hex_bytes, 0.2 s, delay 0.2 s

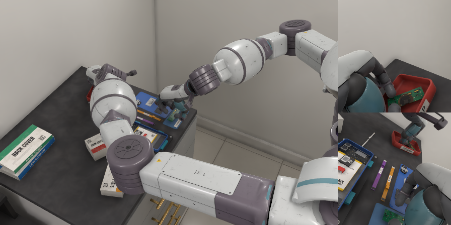R 15 994 909, 1 100 -1, -83 1 56, 15, tips 24 34 133, 26 83 135, 9 55 93. L -287 1001 1061, -15 97 19, 62 24 -74, 5, tips 25 -38 133, 27 -73 136, 8 -55 82. Base. Camera 1911, 0 73 68, 100 0 0

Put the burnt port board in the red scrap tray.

800800800800800800E05800800800800800800800800800800800800800800800F2480081A80D7FF7E680C800800800800800800
